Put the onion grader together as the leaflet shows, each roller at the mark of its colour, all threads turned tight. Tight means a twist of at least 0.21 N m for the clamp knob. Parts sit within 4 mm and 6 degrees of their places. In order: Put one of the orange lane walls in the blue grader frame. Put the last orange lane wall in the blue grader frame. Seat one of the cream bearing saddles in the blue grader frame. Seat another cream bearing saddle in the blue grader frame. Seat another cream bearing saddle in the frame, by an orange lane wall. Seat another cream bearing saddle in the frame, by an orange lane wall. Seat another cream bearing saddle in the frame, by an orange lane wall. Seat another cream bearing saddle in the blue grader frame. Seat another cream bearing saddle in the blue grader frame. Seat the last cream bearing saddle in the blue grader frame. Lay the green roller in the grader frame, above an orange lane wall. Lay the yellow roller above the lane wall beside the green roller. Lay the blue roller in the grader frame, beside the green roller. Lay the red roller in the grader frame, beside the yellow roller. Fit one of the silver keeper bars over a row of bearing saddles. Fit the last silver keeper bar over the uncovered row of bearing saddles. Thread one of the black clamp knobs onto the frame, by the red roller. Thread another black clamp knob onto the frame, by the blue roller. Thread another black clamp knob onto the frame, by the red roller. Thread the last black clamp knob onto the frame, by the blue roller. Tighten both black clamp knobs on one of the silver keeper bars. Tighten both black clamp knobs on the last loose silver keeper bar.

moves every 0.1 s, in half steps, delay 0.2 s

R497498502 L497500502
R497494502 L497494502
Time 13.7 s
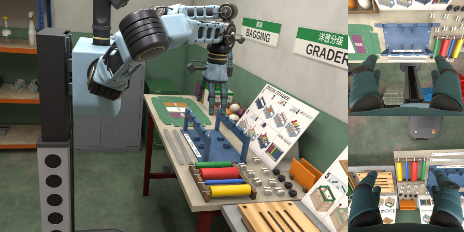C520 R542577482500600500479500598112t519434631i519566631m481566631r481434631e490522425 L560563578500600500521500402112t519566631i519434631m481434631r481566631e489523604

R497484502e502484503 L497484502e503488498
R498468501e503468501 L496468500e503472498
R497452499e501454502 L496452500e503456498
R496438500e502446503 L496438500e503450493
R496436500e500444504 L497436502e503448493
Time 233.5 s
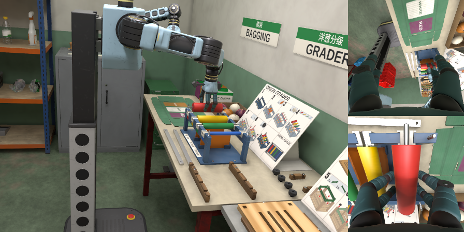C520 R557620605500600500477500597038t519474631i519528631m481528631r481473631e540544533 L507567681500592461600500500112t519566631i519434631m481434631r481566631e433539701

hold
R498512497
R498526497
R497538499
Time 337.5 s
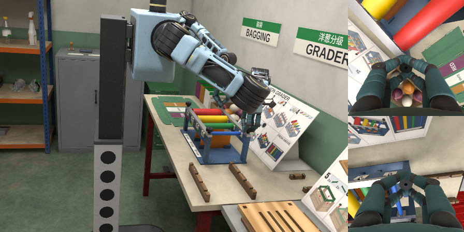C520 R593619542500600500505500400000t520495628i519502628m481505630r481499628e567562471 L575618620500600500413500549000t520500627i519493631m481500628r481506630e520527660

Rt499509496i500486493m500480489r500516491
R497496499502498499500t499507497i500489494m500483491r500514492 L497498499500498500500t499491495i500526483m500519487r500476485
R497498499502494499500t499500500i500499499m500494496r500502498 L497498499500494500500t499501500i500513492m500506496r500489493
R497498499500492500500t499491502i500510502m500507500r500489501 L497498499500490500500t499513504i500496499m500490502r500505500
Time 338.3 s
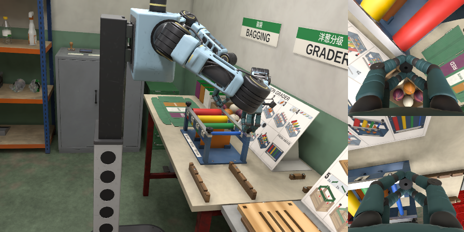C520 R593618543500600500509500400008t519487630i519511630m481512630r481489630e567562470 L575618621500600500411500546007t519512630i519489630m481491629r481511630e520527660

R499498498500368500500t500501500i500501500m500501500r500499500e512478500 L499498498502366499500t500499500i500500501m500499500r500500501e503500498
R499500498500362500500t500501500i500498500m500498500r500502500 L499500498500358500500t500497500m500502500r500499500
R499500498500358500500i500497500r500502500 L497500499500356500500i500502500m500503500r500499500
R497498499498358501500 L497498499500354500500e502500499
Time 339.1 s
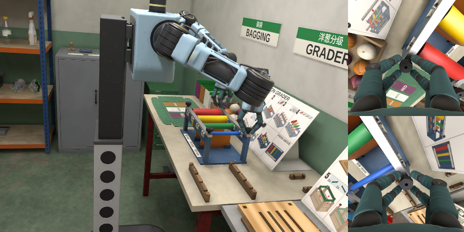C520 R593618543501600500600499494017t519483631i519517631m481516631r481483631e570556470 L575618621500600500443500418018t519517631i519483631m481483631r481517631e519528660

R499498498498358501500 L497498499500356500500
R499498498498358501500 L497500499500354500500e503500498
R499500498498358501500 L497500499500354500500
R499500498500356500500 L499498498501356502500
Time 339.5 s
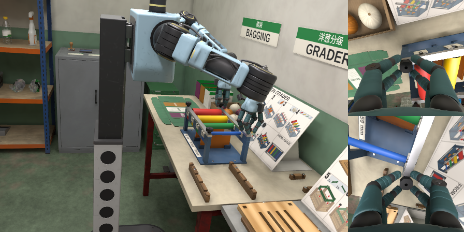C520 R593618543501600500573500568017t519483631i519516631m481516631r481483631e571552470 L575618620500600499522499402018t519517631i519483631m481483631r481517631e519528660

R499498498500358500500 L498498497501356502500e505498497
R496498498500358500500 L498498497501356502500
R496498498500358500500e506482501 L497498499502354499500
R497498499500356500500 L497498499502354499500
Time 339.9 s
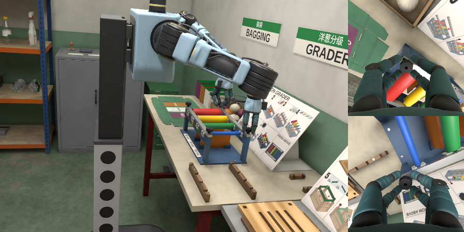C520 R593618543501600500500500600017t519483631i519516631m481516631r481483631e571550470 L575618620500600499587500450018t519517631i519483631m481483631r481517631e520527660

R499500498499356498500 L497498499500354500500e502500499
R499498498497358499500 L499500498500356500500
R499500498497358499500 L499500498500356500500
R499498498498358501500 L499500498500356500500e503500498
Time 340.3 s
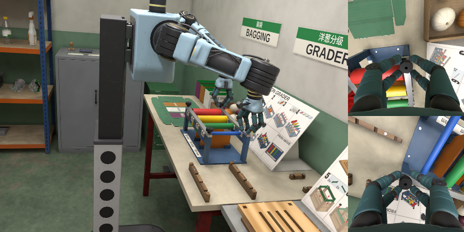C520 R593618543501600500427500568017t519483631i519516631m481516631r481483631e572548470 L575618621500600500595500531018t519517631i519483631m481483631r481517631e519527660

R499500498500356500500 L499498498500354500500
R497498499500356500500e504484502 L497498499500354500500
R496498498500358500500 L496498498500354500500
R497498499500358500500 L496498498500356500500e503500498
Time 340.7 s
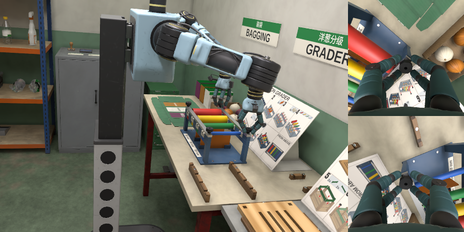C520 R593618543500600500400500494017t519483631i519516631m481516631r481483631e572546471 L575618621500600500542500591018t519517631i519483631m481483631r481517631e519528660

R497500499500358500500 L499498498500356500500
R499500498500382500500 L499498498500380500500
R499500498500424500500 L499500498500424500500
R499498498
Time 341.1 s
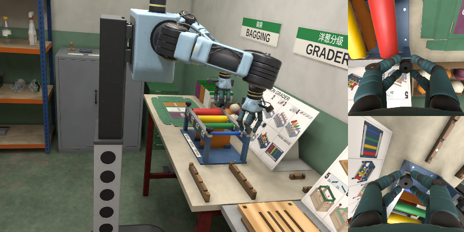C520 R593618543500600500436500424017t519483631i519516631m481516631r481483631e573544471 L575618621500600500462500593018t519517631i519483631m481483631r481517631e519528660

L497500499500488500500
L497498499
hold
Rt500505500i500495500m500495500r500505500 Lt500494500i500505500m500505500r500494500
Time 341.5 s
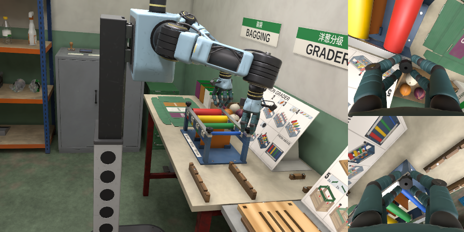C520 R593618543500600500455500411017t519483631i519516631m481516631r481483631e573544471 L575618621500600500441500581018t519517631i519483631m481483631r481517631e519528660

R499498498500504500500 L499498498500504500500
R499500498500508500500t500505500i500495500r500505500 L499498498500508500500t500494500i500505500m500505500r500494500
R497500499500510500500t500505500i500495500m500495500r500505500 L499498498500510500500t500494500i500505500m500505500r500494500
R496500498499518498500t500505500i500495500m500495500r500505500 L497500499500516500500t500494500i500506500m500505500r500494500e503496498
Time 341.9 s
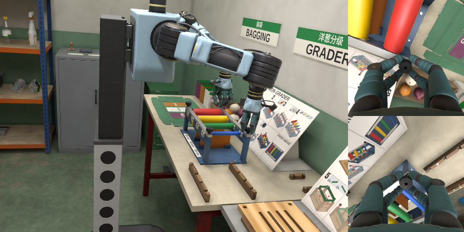C520 R593618543500600500454500411008t519488631i519512631m481512631r481487631e573544471 L575618620500600500443500582008t519511631i519487631m481487631r481512631e519528660

R496498498500552500500t500499500i500495500m500495500r500505500 L497500499500552500500t500494500i500506500m500505500r500494500
R496498498500592500500t500499500i500500499m500495500r500506500 L497500499500594500500t500500499i500506499r500494499
R497500499502622499500t500502499i500498499m500498499r500502499e499506498 L499498498500626500500t500494497i500509496m500508496r500491496
R497500499502636499500t500511496i500487494m500488494r500512494 L497498499500640500500t500486493i500520489m500519490r500480489e503500498
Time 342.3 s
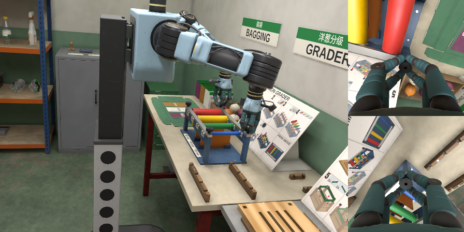C520 R593618543500600500433500426003t519489631i519508631m481508631r481493631e573545471 L575618621500600500465500594000t519506632i519491632m481492631r481507632e520528660

R497500499500642500500t500518491i500477487m500478486r500522486 L497498499500644500500t500479489i500529482m500529482r500470481
R497498499500644500500t500521489i500471482m500471481r500528481 L496498498500644500500t500481489i500529481m500528481r500470480
R497498499500644500500i500473482m500474483r500525483 L496498498500644500500t499484490m500526482e502498499
R499498498502642499500 L496498498499644498500
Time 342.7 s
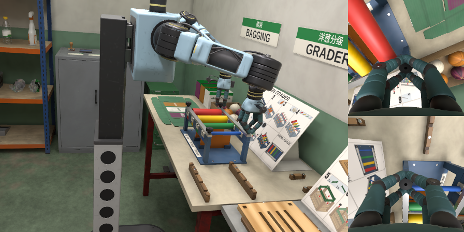C520 R593619543500600500400500495000t519494630i519505630m481504629r481498629e572546471 L575618620500600500543500590000t520500629i519494631m481498629r481503630e520528660

R499496498502642499500m500475483r500524483e498512501 L496498498499646498500i500529480
R499496498502642499500 L496498500500646500500e502498499
R496498498500644500500 L496498500500646500500
R496498498500644500500 L496498500500646500500
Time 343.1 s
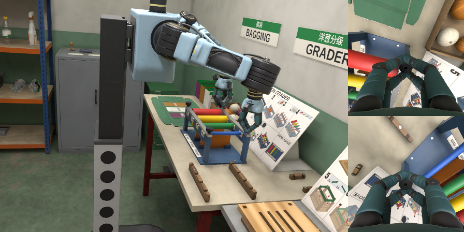C520 R593619543501600500435501576000t520496629i519503629m481504629r481498629e572548470 L575618620500600500598500519000t520500628i519494631m481498629r481504631e520528660

R496498498500644500500 L496498500499646498500e502500499
R496498498502642499500 L496498500499646498500
R496498498502642499500r500524484e497512499 L496498500499644498500
R496498498502644499500 L497498499502644499500r500471479e503500498
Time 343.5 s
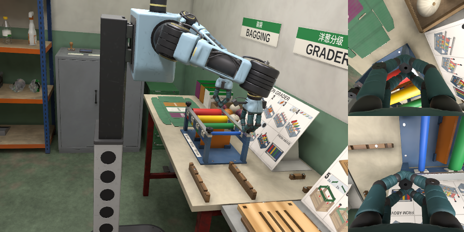C520 R593619543501600500501500600000t520496629i519503629m481504629r481498629e571551470 L575618620500600500586500449000t520500628i519493631m481498629r481505631e520528660

R496498498502644499500 L497498499500644500500m500524483
R494498499502644499500 L497498499500646500500e503498498
R494498499502642499500 L497498499500646500500
R494498499501642502500 L497498499499646498500
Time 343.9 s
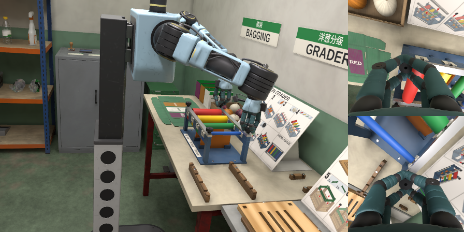C520 R594619543501600500574499567000t520496629i519503629m481504629r481498629e570553470 L575618620499600500521500402000t520499628i519493631m481498629r481505631e520528660

R496498500501642502500e495516503 L498498501499646498500e503498498
R496498500502644499500 L498498501500646500500i500531479
R496498500502644499500 L497498499500646500500
R496498500502644499500 L497498499500644500500
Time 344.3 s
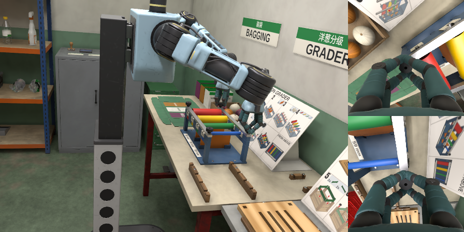C520 R593619542500600500600500492000t520496629i519503629m481504629r481498629e569556470 L575618620500600500442500419000t520499628i519493632m481499628r481505631e520527660

R496498500502642499500e495518503 L497498499500644500500e503500498
R496498500500642500500 L499498498500646500500
R496498500500642500500 L499498498500646500500m500523484
R496498500502636499500 L499498498500638500500
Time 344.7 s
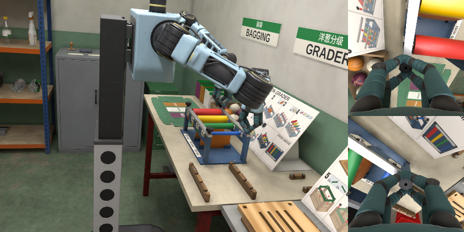C520 R593619542501600500563499422000t520496629i519503629m481504629r481498629e568559470 L575618620500600500401500488000t520498627i519492632m481499628r481506632e519527660

R497498499502598499500 L497498499500600500500e505498497
R497498499502554499500 Lt498487492
hold
Rt498514492i500478486m500477485r500521486
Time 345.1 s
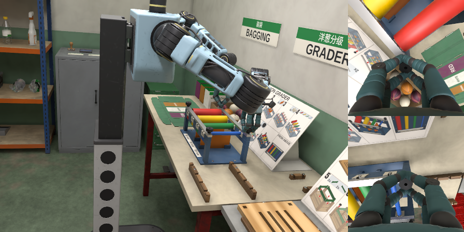C520 R593619542501600500505500400000t520496629i519503629m481504629r481498629e567562470 L575618621500600500413500549000t520498627i519490633m481500628r481507632e520527660

Rt498511495i500482490m500482490r500516491 L496498498t498489494i500530481m500519488r500472482
Lt498492496i500526485m500514492r500476486
Rt499511494r500516490
Rt499511494i500482490 Li500527484m500515491r500475484
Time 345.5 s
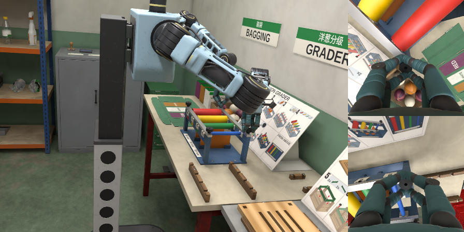C520 R593619542501600500504500400000t520496630i519503629m481504630r481499629e567562470 L575619621500600500413500550000t520498627i519490633m481500627r481507632e520527660

R497498499500496500500t499506496i500489493m500489493r500509494 L496498498500498500500t499498498i500520489m500508495r500481489
R497498499500494500500t499495500i500502499m500502499r500495500 L496498498500494500500t499509502i500505495m500494501r500496495
R497498499500492500500t499488501i500512501m500511501r500486502 L496498498500490500500t499517503i500495498m500485503r500507498
R497498499500484500500t499487502i500514502m500513502r500484503 L496496498500482500500t499518504i500490500m500483504r500511500
